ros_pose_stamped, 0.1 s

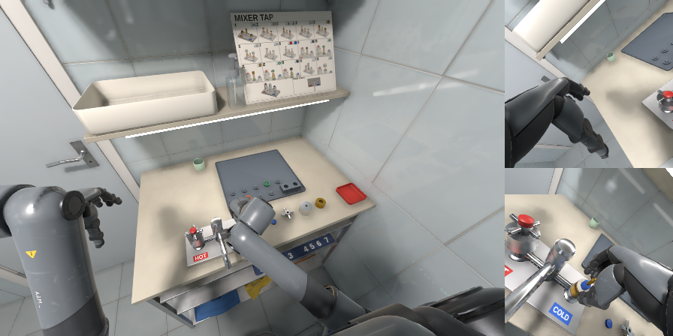R 482 -68 99, 4 1 -100, 99 15 5, 36, tips 17 20 124, 26 73 125, 6 73 125, -13 40 66. L 468 267 272, 0 0 -100, -100 0 0, 96, tips 17 13 122, 29 -106 123, 6 -107 125, -18 -107 121. Base. Camera 130 -22 681, 71 -19 -68, -26 -96 0
right_pose: {position: {x: 0.4819, y: -0.0678, z: 0.0990}, orientation: {x: 0.652, y: 0.758, z: 0.019, w: 0.013}}
right_gripper: {position: 0.0362}
right_thumb: {thumb_x: 0.0171, thumb_y: 0.0202, thumb_z: 0.1237}
right_index: {index_x: 0.0259, index_y: 0.0733, index_z: 0.1245}
right_middle: {middle_x: 0.0056, middle_y: 0.0726, middle_z: 0.1246}
right_ring: {ring_x: -0.0131, ring_y: 0.0403, ring_z: 0.0663}
left_pose: {position: {x: 0.4679, y: 0.2666, z: 0.2720}, orientation: {x: 0.707, y: -0.707, z: 0.000, w: 0.001}}
left_gripper: {position: 0.0960}
left_thumb: {thumb_x: 0.0169, thumb_y: 0.0127, thumb_z: 0.1220}
left_index: {index_x: 0.0291, index_y: -0.1060, index_z: 0.1235}
left_middle: {middle_x: 0.0056, middle_y: -0.1069, middle_z: 0.1246}
left_ring: {ring_x: -0.0180, ring_y: -0.1070, ring_z: 0.1210}
base: {forward: 0.0000, left: 0.0000, turn_left: 0.000}

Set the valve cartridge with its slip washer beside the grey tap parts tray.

right_pose: {position: {x: 0.4821, y: -0.0676, z: 0.0973}, orientation: {x: 0.652, y: 0.758, z: 0.020, w: 0.013}}
right_gripper: {position: 0.0363}
right_thumb: {thumb_x: 0.0172, thumb_y: 0.0201, thumb_z: 0.1237}
right_index: {index_x: 0.0264, index_y: 0.0731, index_z: 0.1245}
right_middle: {middle_x: 0.0056, middle_y: 0.0723, middle_z: 0.1241}
right_ring: {ring_x: -0.0132, ring_y: 0.0401, ring_z: 0.0659}
left_pose: {position: {x: 0.4679, y: 0.2664, z: 0.2720}, orientation: {x: 0.707, y: -0.707, z: 0.000, w: 0.001}}
